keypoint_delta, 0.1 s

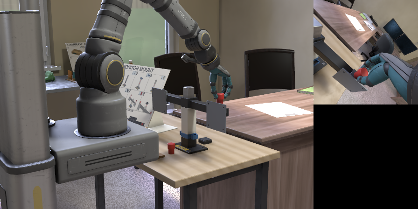R 206 282 1401, 0 100 0, 84 0 54, 21, tips 13 23 105, 20 56 105, 5 56 105. Base. Camera 514, 0 22 98, 100 2 0

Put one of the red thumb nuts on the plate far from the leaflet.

R500499500511501512491501486t502512497i499493498m500494498 B500500500
